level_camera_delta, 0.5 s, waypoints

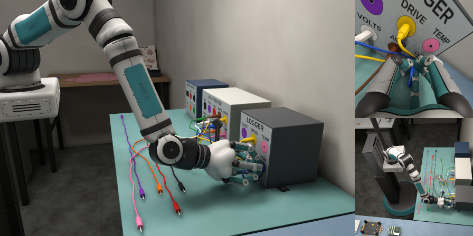R 204 339 670, 92 30 24, 15 31 -94, 5, tips 0 -9 142, 8 -2 141, 5 7 142, -4 13 143, -11 -7 143. Base. Camera 393, 0 29 96, 100 1 0

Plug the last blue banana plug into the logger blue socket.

R518496504500500497522t500523481i471510471m479472468r518469468l534515468
